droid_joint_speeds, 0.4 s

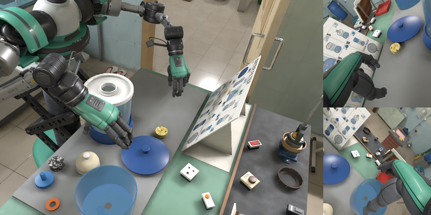R joints 61 71 -22 101 80 -85 5, 527 -379 270, 3 1 -100, 97 26 3, 96, tips 15 -12 123, 21 106 124, 4 106 125, -13 107 122, -28 104 102. L joints 82 43 -70 102 74 -64 9, 546 62 131, 0 0 -100, -68 74 0, 55, tips 15 -12 125, 23 -82 126, 6 -82 125, -10 -40 66, -22 -40 59. Torso joints 214. Base. Camera 812 -761 800, -26 70 -67, 90 42 9

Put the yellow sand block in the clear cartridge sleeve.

[0.00, 0.00, 0.00, 0.00, 0.00, 0.00, 0.00, 0.00, 0.000, 0.000, 0.000, 0.000, 0.000, 0.000, 0.000, 0.000, 0.000, 0.000, 0.000, 0.000, 0.000, 0.000, 0.000, -0.03, -0.83, -0.16, -0.80, 0.10, 0.18, -0.63, 0.43, 0.000, 0.000, 0.000, 0.000, 0.000, 0.000, 0.000, 0.000, 0.000, 0.000, 0.000, 0.000, 0.000, 0.000, 0.000, -0.001, 0.000, 0.000, 0.000]
